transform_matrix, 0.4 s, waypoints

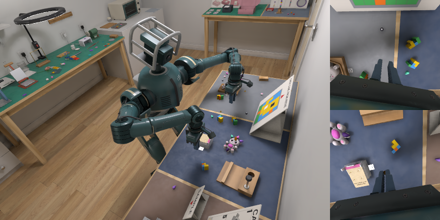R 401 -142 86, 1 0 -100, 25 -97 0, 6. L 351 264 88, 1 0 -100, 1 -100 0, 17. Base. Camera 799 -621 859, -60 48 -64, 70 70 -13
right matrix: 0.967 0.254 0.008 0.401 0.254 -0.967 -0.001 -0.142 0.007 0.002 -1.000 0.086; gripper: 0.006
left matrix: 1.000 0.012 0.006 0.351 0.012 -1.000 0.000 0.264 0.006 0.000 -1.000 0.088; gripper: 0.017
base: 0.000 0.000 0.000

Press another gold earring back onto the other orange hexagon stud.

right matrix: 0.965 0.262 0.007 0.400 0.262 -0.965 0.000 -0.142 0.007 0.001 -1.000 0.086; gripper: 0.000
left matrix: 1.000 -0.006 0.010 0.350 -0.006 -1.000 0.005 0.288 0.009 -0.005 -1.000 0.088
